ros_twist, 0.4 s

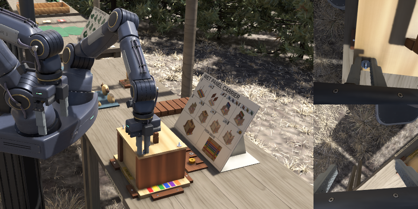R 269 -372 1141, 0 0 -100, 0 100 0, 110. L 463 -142 949, 0 0 -100, 73 69 0, 16. Base. Camera 800 -1221 1629, -24 88 -41, 96 27 2

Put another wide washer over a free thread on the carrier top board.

right_twist: {linear: {x: 0.000, y: 0.000, z: 0.000}, angular: {x: 0.00, y: 0.00, z: 0.00}}
right_gripper: {position: 0.110}
left_twist: {linear: {x: 0.000, y: 0.000, z: 0.000}, angular: {x: 0.00, y: 0.00, z: 0.00}}
left_gripper: {position: 0.031}
cmd_vel: {linear: {x: 0.000, y: 0.000}, angular: {z: 0.000}}
